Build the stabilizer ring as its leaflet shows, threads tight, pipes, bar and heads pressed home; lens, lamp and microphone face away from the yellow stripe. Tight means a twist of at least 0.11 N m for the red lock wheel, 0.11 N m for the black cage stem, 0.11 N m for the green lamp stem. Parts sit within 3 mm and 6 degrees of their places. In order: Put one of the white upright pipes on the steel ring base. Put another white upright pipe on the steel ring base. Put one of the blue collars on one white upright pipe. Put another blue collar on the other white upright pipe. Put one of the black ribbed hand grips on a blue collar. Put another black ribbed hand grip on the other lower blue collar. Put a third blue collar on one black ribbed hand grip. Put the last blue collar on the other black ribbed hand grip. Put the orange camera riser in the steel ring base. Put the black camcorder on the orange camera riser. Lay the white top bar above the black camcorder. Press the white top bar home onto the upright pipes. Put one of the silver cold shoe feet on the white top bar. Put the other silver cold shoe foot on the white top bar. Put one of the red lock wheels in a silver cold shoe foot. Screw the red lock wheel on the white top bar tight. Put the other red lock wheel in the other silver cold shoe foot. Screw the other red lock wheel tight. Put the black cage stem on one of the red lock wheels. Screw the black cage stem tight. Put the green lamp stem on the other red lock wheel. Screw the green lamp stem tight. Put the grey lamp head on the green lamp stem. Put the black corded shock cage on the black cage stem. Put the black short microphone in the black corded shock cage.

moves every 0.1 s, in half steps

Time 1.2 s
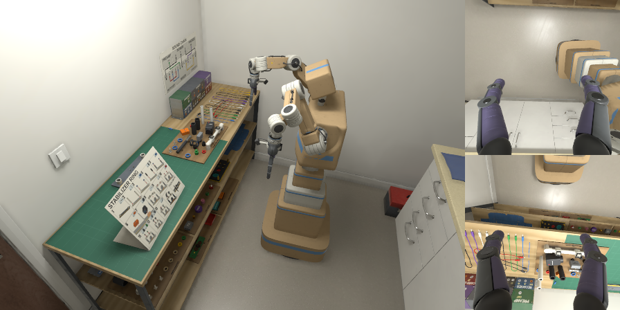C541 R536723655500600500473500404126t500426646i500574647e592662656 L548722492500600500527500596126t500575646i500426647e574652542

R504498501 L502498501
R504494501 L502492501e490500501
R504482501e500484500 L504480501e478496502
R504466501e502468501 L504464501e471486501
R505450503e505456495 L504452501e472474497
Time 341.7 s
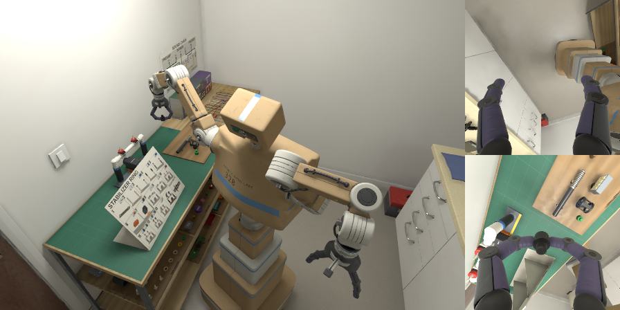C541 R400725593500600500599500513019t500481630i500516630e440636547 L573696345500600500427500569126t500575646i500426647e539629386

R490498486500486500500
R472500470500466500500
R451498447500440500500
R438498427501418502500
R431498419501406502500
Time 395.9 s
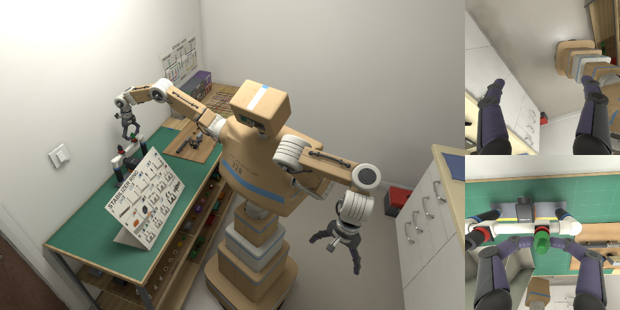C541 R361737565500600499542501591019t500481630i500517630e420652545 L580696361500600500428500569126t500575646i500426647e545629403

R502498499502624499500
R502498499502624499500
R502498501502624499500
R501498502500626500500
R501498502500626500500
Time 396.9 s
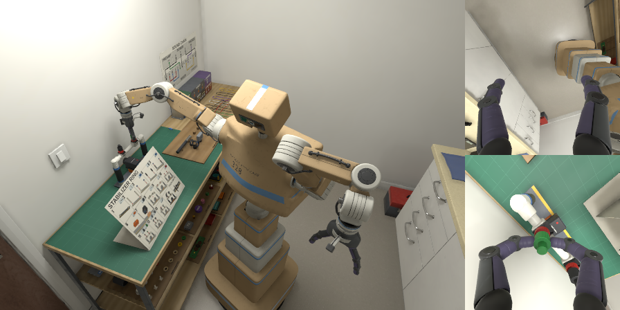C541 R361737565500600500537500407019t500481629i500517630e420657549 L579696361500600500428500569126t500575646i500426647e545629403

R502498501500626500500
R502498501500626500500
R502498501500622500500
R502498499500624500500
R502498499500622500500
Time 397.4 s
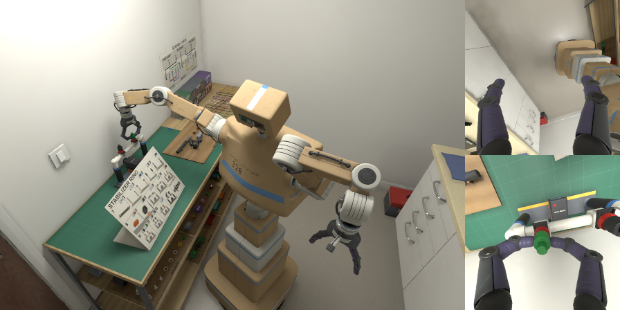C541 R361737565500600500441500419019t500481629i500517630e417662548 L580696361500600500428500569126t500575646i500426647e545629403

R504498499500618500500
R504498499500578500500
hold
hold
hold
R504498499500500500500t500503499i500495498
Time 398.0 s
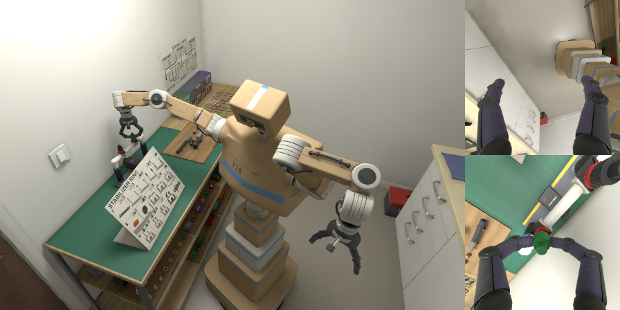C541 R361737565500600500404500473019t500481630i500517630e415665546 L580696361500600500428500569126t500575646i500426647e545629403

Rt500500501i500499500
Rt500498500i500502500
Rt500496500i500504500
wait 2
R504496501i500502500
Ri500502500
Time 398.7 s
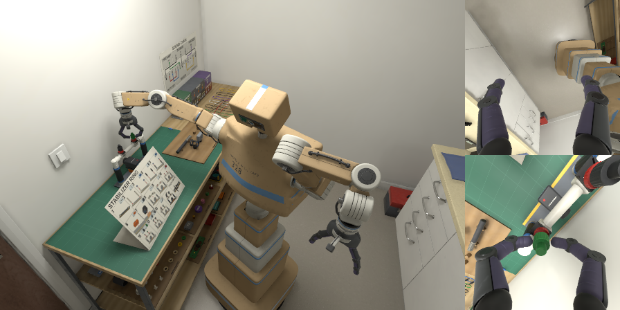C541 R360738565500600500404500473027t500477630i500521630e415665546 L579696361500600500428500569126t500575646i500426647e545629403

R504496501500474500500
R504496501500426500500
R504496499500390500500
R504496499500376500500
R504496499500376500500
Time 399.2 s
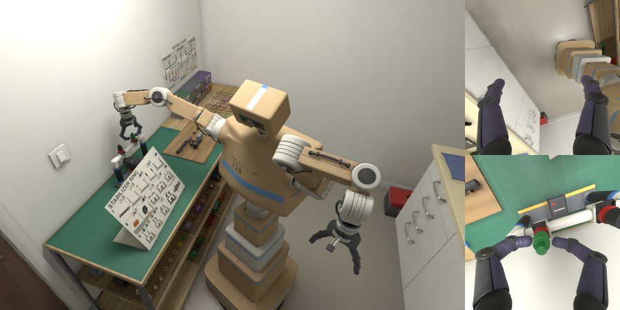C541 R360738565500600500441500419029t500476630i500522630e417662547 L580696361500600500428500569126t500575646i500426647e545629403

R504496501500378500500
R504496501501376502500
R504494501499378502500
R504496499498378501500
R504496499500378500500
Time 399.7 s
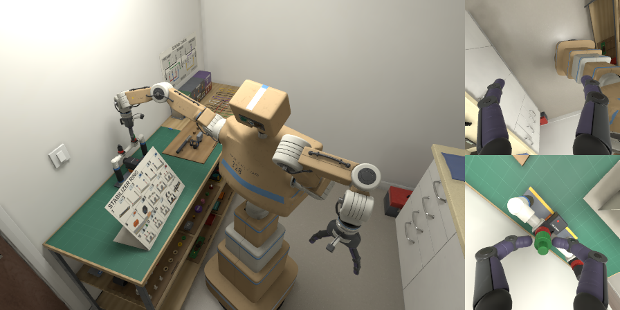C541 R361738565500600500547499412029t500476630i500522630e420656548 L580696361500600500428500569126t500575646i500426647e545629403

R504496499501378502500
R504496501501374502500
R504496501501378502500
R504496501500376500500
R502496499498376501500
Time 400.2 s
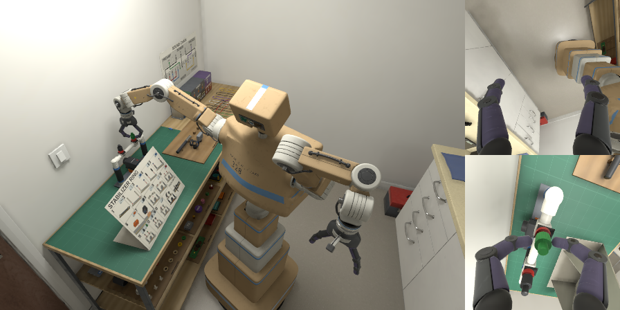C541 R361738565500600500600500501029t500476630i500522630e421653546 L580696361500600500428500569126t500575646i500426647e545629403

R504496499498374501500
R504496501501402502500t500506500i500496500
R504496501501450502500
hold
Rt500498500i500496500
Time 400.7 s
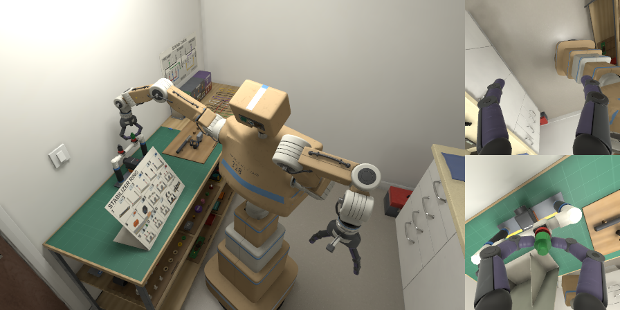C541 R361738565500600500577500564021t500481630i500519630e420652545 L580696361500600500428500569126t500575646i500426647e545629403

Rt500499499i500498499
Rt500501498i500495498
Rt500505497i500492496
Rt500505498
R502496499500528500500t500505499i500492497
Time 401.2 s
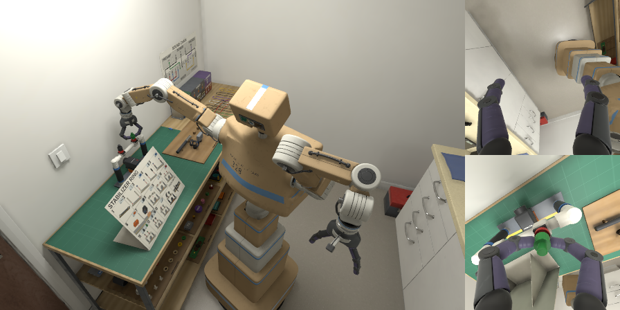C541 R361738565500600500578500562019t500481629i500517629e421652545 L579696361500600500428500569126t500575646i500426647e545629403

R502496499500574500500t500505499i500492497
R502496499500610500500i500491497
R502496499500624500500i500491496
R502496499500628500500
R502496499500628500500
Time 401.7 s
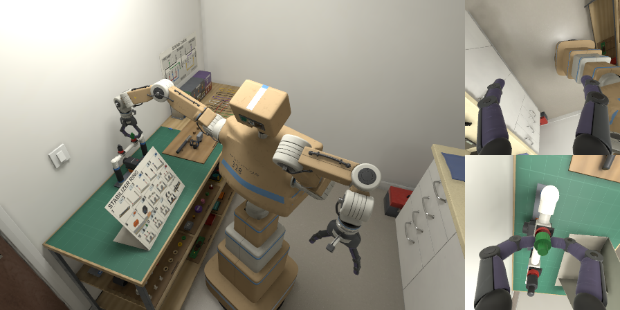C541 R361738565500600500598500479019t500482629i500518630e421653547 L580696361500600500428500569126t500575646i500426647e545629403

R502496499500626500500
R502496499502626499500
R502496499502626499500
R502496499500626500500
R502496499500626500500
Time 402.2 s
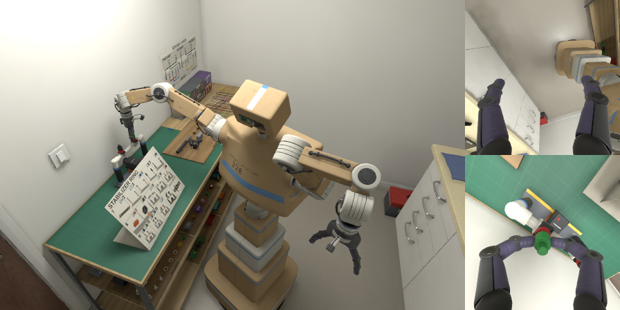C541 R361738565500600500513500401019t500482629i500517630e419657549 L580696361500600500428500569126t500575646i500426647e545629403

R502496499500626500500
R502498499500626500500
R502496499500626500500
R502496499499628498500
R502498501499626498500
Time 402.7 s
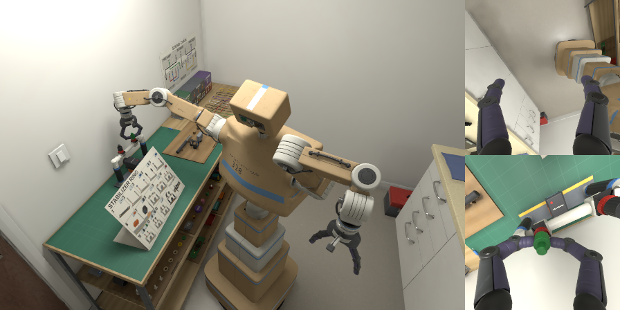C541 R361738565500600500416500445019t500481630i500517630e416663547 L580696361500600500428500569126t500575646i500426647e545629403

R502498499500626500500e489522488
R504496501500628500500e495510495
R504496501500626500500e498504499
R504496499500628500500e497504497
R504496499500626500500
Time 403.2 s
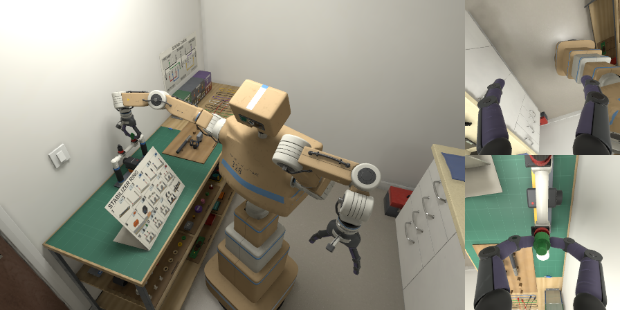C541 R361738565500600500415500553019t500481630i500517630e415666546 L579696361500600500428500569126t500575646i500426647e545629403

R504496499500628500500
R504498499500598500500
R504498499500552500500
R504496499
hold
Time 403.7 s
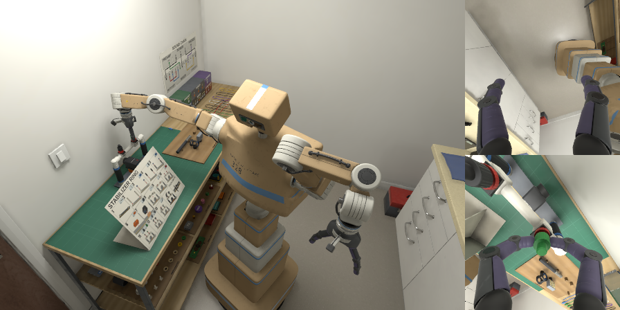C541 R361738565500600500456501590019t500481630i500517630e413669543 L580696361500600500428500569126t500575646i500426647e545629403

hold
Rt500503499i500496499
Rt500499500i500499500
Rt500498500i500502500
Rt500496500i500504500
hold
hold
Ri500502500
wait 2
Ri500501500
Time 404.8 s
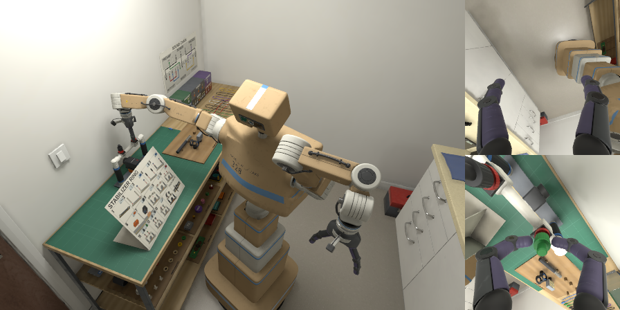C541 R360738565500600500456501590028t500477630i500522631e413669543 L580696361500600500428500569126t500575646i500426647e545629403

R504498499501474502500
R504498499501426502500
R504496501500390500500
R506494500500378500500
R506496498500376500500
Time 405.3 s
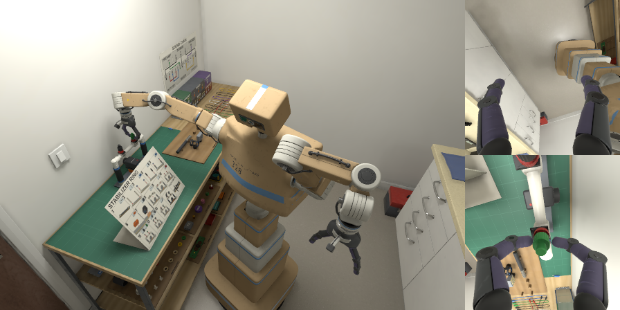C541 R360738565500600500410500544029t500477630i500522631e415665546 L580696361500600500428500569126t500575646i500426647e545629403

R504496499501376502500
R504496501501376502500
R504496501500376500500
R504496499500378500500
R504496499500376500500
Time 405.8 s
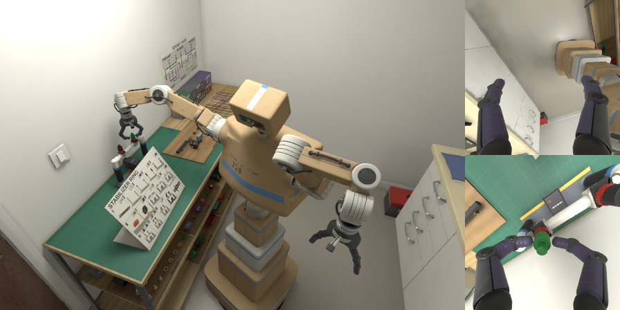C541 R361738565500600500421500439029t500477630i500522631e418659548 L580696361500600500428500569126t500575646i500426647e545629403

R504496499499378502500
R504496501500378500500
R504496501500376500500
R504496499500378500500
R504496499499378502500
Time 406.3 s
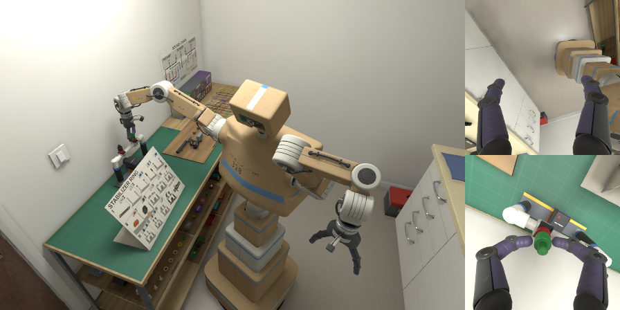C541 R361738565501600500519500402029t500477630i500522631e420655547 L579696361500600500428500569126t500575646i500426647e545629403

R504496501499378502500
R504496501500380500500
R502496501500378500500
R502496499501378502500
R504496501499378502500
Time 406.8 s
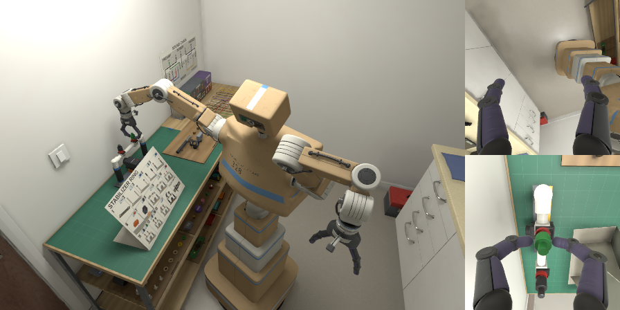C541 R361738565501600500593499462029t500477630i500522631e420653545 L579696361500600500428500569126t500575646i500426647e545629403

R504496499498376501500
R504496501500378500500
R502496501501376502500
R502496499498374501500
R504496499498404501500t500505500i500495500
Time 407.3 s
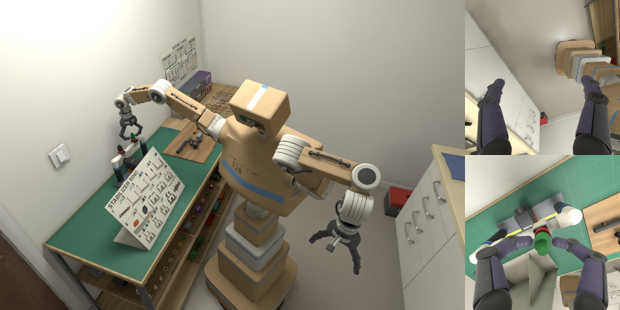C541 R360738565500600500567500574029t500477630i500522631e419654543 L579696361500600500428500569126t500575646i500426647e545629403

R504496501500452500500
R504496501500486500500i500495500
Rt500498500i500499500
Rt500500499i500496498
Rt500503498i500493496
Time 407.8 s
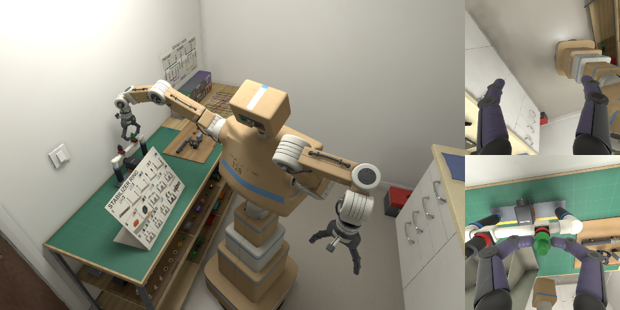C541 R361738565500600500550500587023t500479630i500519631e419654543 L580696361500600500428500569126t500575646i500426647e545629403

Rt500505497i500491495
Ri500492496
Rt500506498i500491496
hold
Rt500504499i500493498
Rt500502499i500495498
R504496499i500496499
hold
Rt500502499
hold
R503496497
hold
Ri500495498
Rt500503499i500494497
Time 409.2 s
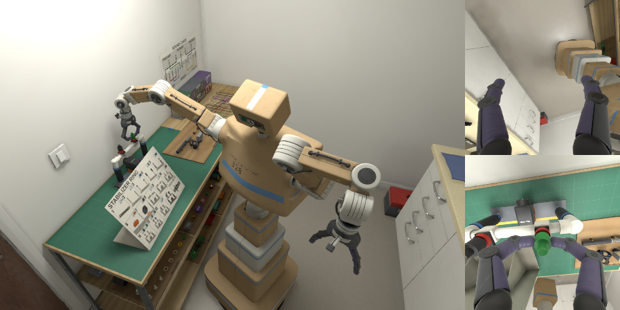C541 R361738565500600500550500587021t500481630i500518631e419654543 L579696361500600500428500569126t500575646i500426647e545629403

R504496499500508500500t500504498i500492496
R504496499500550500500i500491496
R504496499501594502500t500505498
R503496497501618502500i500490496
R503496497500624500500
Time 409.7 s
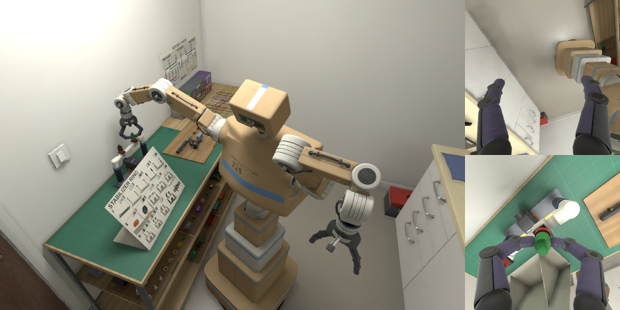C541 R361738565500600500593500538020t500481629i500518630e420653544 L580696361500600500428500569126t500575646i500426647e545629403

R503496497500624500500
R501496498500624500500
R501496498500626500500
R501496498502624499500
R501496498502624499500
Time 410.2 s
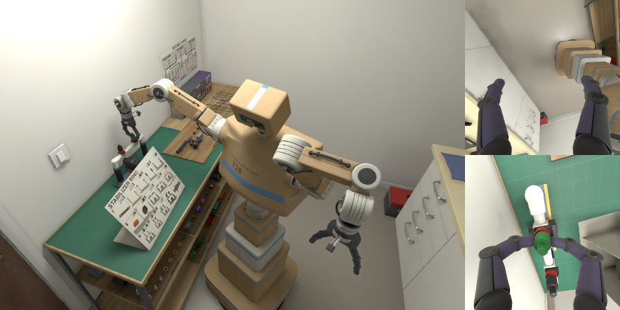C541 R361738565500600500575500434020t500481630i500518630e421653546 L580696361500600500428500569126t500575646i500426647e545629403

R501496498500624500500
R501496498500624500500e496510501
R502496499500628500500
R502496499502624499500
R502496499500626500500
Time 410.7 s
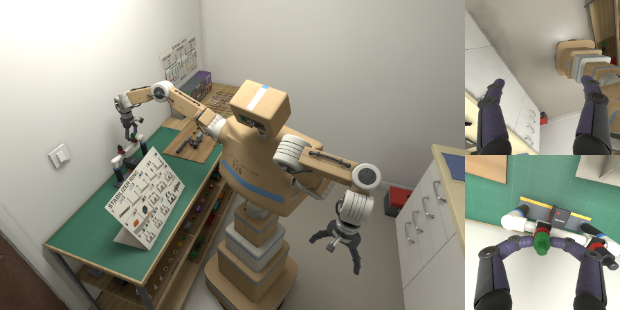C541 R361738565500600500476500403020t500481630i500517630e420655548 L580696361500600500428500569126t500575646i500426647e545629403

R502496499500626500500
R502498499500626500500
R502498499500628500500
R502496499500628500500
R502496499500624500500
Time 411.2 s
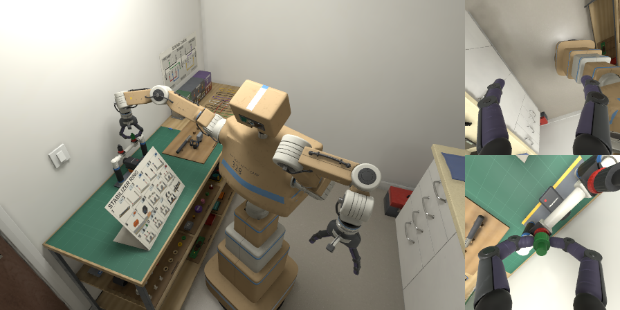C541 R361738565500600500402500478020t500480630i500517630e418660548 L580696361500600500428500569126t500575646i500426647e545629403

R502498499499628498500
R504498501500626500500
R504496499500624500500
R504496499500624500500
R504498499500618500500
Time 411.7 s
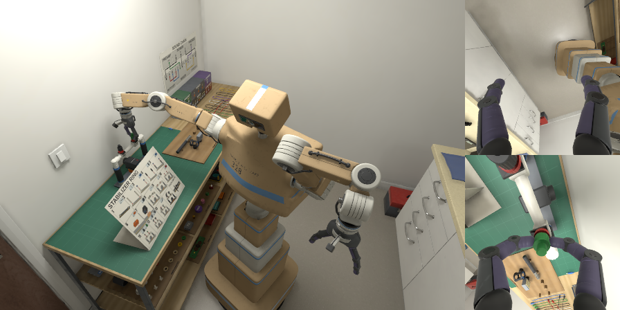C541 R360738565500600500437500577020t500480630i500517631e414667545 L579696361500600500428500569126t500575646i500426647e545629403

R504498499500576500500
hold
R506496498500504500500
hold
hold
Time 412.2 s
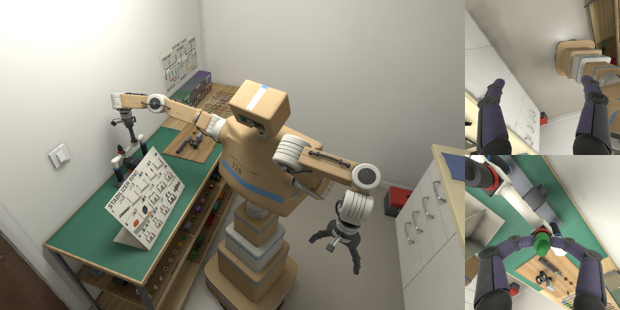C541 R360738565500600500456500590020t500481630i500517631e413669544 L579696361500600500428500569126t500575646i500426647e545629403

Rt500504498i500494497
Rt500501499i500498499
Rt500499500i500501500
Rt500496500i500503500
Rt500496500i500503500
R504498499
Rt500499500
Ri500502500
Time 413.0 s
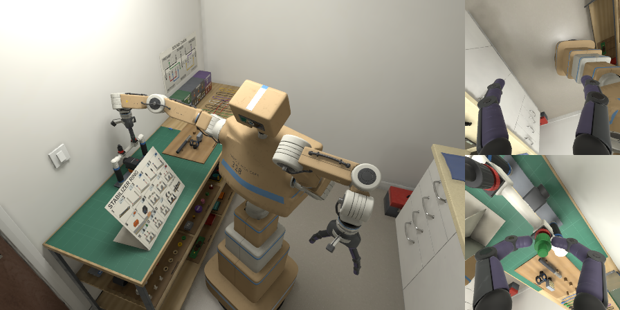C541 R360738565500600500456500590028t500477630i500521631e413669544 L579696361500600500428500569126t500575646i500426647e545629403

R504496501500492500500
R504496501500454500500
R504496499500412500500
R504496501501390502500
R506496500501384502500
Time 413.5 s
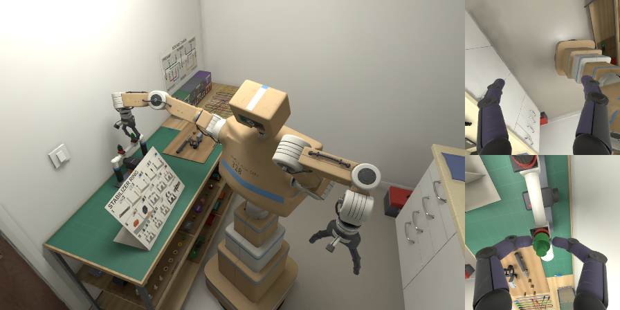C541 R360738565500600500412500547029t500477630i500523631e415666546 L579696361500600500428500569126t500575646i500426647e545629403

R506496500500382500500
R504496499500384500500
R504496499500382500500
R504496499498384501500
R504496501498382501500
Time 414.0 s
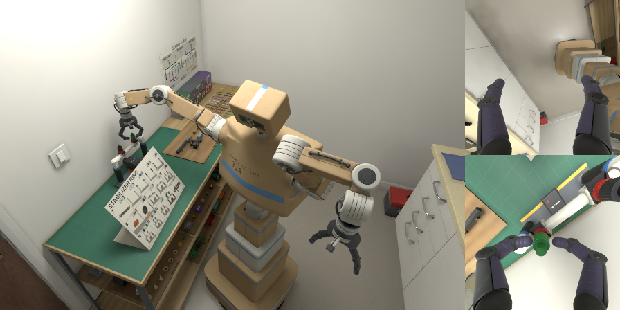C541 R361738565500600500416500446029t500477630i500523631e418660548 L579696361500600500428500569126t500575646i500426647e545629403

R504496501501386502500
R504496499501384502500
R504496499500384500500
R502494499500382500500
R504496501501384502500
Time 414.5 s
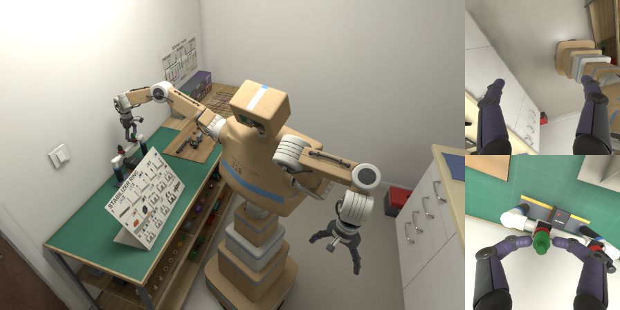C541 R360738565500600500503500400029t500477630i500523631e420656547 L579696361500600500428500569126t500575646i500426647e545629403

R504496501499384502500
R504496501500382500500
R502496501500384500500
R502496499500384500500
R504496501499382502500
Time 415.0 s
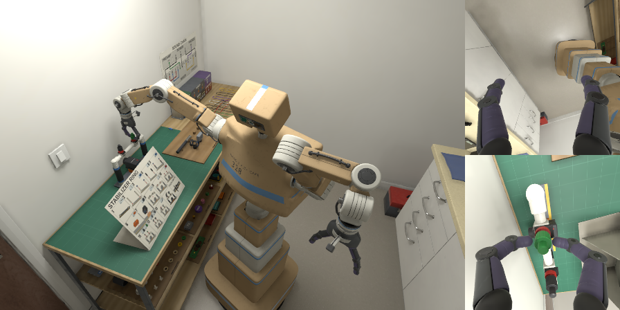C541 R360738565501600500583500445029t500477630i500523631e420653546 L579696361500600500428500569126t500575646i500426647e545629403

R504496501499384502500
R504496501501384502500
R504496499500386500500
R504496499500384500500
R502496501498382501500
